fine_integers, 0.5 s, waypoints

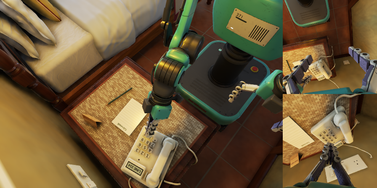R 690 -26 128, 49 11 -87, 44 83 35, 0. L 465 178 250, 0 0 -100, 0 100 0, 116. Camera 778 89 733, -27 -36 -89, -69 72 -8
69007,-2569,12834,7333,25610,3393,0,46525,17776,24969,-7,-31397,3,11599

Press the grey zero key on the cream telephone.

69122,-2752,8149,7333,25610,3391,0,46529,17761,24970,-7,-31407,-3,11600
